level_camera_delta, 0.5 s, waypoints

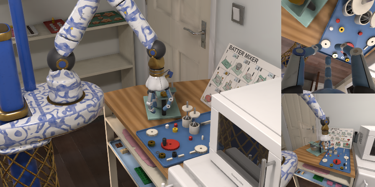R 37 833 1505, 0 100 -1, 37 -1 -93, 40, tips 0 -28 147, 24 14 147, -24 14 147. Base. Camera 1753, -2 45 89, 100 4 0

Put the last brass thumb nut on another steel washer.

R473566398500435501499i500500500m500500500 B500500500
